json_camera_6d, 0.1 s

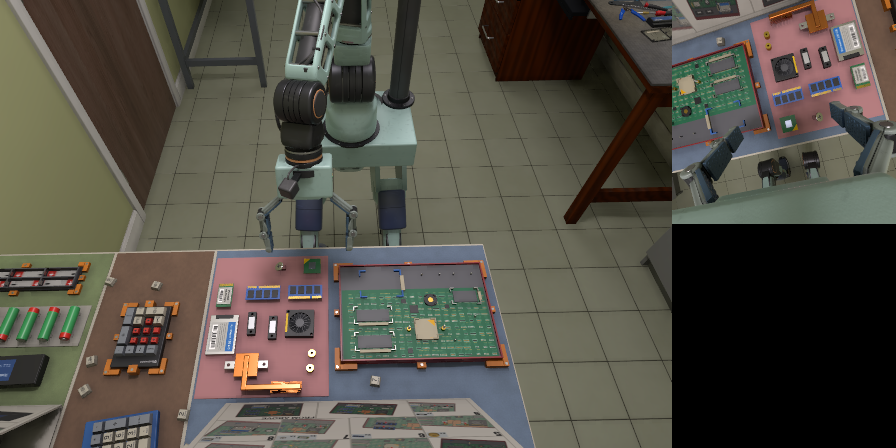R -51 47 846, 2 86 51, -100 2 0, 138. Base. Camera 1648, -2 -60 -80
{"arm": {"position": [-0.051, 0.047, 0.846], "rotation": [0.010, 0.512, -0.859, -1.000, 0.022, 0.002], "gripper": 0.138}, "base": [0.000, 0.000, 0.000]}

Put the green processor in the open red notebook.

{"arm": {"position": [-0.051, 0.047, 0.847], "rotation": [0.009, 0.512, -0.859, -1.000, 0.022, 0.002], "gripper": 0.127}, "base": [0.000, 0.000, 0.000]}
